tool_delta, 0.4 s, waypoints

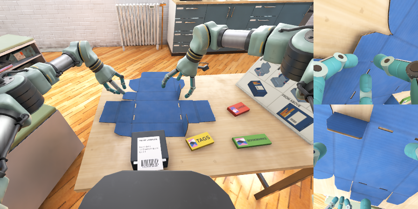R 93 394 522, -31 95 8, -25 0 -97, 114, tips 0 -65 147, 56 32 147, -56 32 147. L -179 446 556, 50 86 6, 43 -31 85, 26, tips 0 21 147, 18 -11 147, -18 -10 147. Base. Head 0 44. Camera 1282, 0 70 71, 100 0 0

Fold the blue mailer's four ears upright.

R480536513502514555501t500500500i500500500m500500500 L501500501500500500499t500501500i500500500m500500500 B500500500 E499500
